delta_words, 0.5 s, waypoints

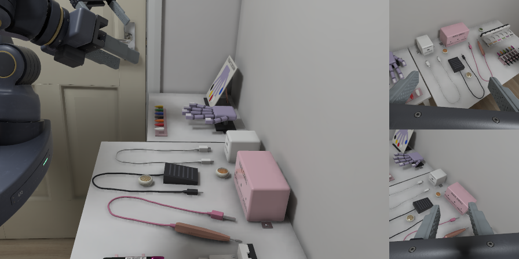R -115 193 641, 69 49 53, 72 -40 -56, 44. L -210 205 1015, 67 61 -43, -50 -7 -87, 110. Camera 572, 3 45 89, 100 -6 0

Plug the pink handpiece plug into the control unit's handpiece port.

R right 132 down 39 away 55 tipaway 17 cw 22 tipleft 1 L right 1 away 1
